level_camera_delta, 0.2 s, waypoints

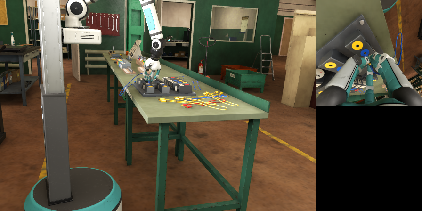R -47 298 1724, -21 92 33, -26 -38 89, 7, tips 0 -6 145, 12 -2 147, 7 9 148, -8 15 150, -17 -2 149. Base. Camera 1259, 1 26 96, 100 -4 0

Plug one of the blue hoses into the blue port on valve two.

R499505499499500500493t500504497i497499499m491488492r505486494l501501500
